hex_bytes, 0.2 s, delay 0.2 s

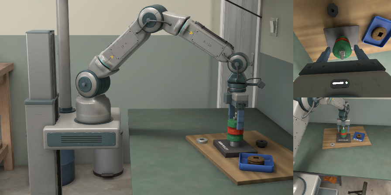R 328 429 1512, 0 100 0, 14 0 -99, 78. Base. Camera 549, 0 22 98, 100 0 0

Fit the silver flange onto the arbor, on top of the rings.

7D67D56CA8007F980154C800800800
